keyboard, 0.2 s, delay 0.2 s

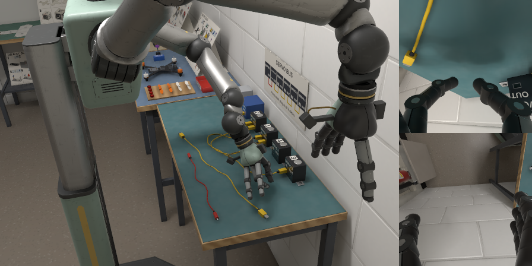R 248 455 626, 0 100 0, -23 0 97, 126, tips 0 -75 145, 23 74 147, 0 74 147, -23 74 147. L 180 832 1093, 46 84 -28, 45 5 89, 20, tips 0 20 145, 23 -102 130, 0 -18 146, -23 -102 129. Base. Camera 888, -3 50 87, 100 6 0

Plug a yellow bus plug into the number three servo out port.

L> a9 f1 s21 e8 x1
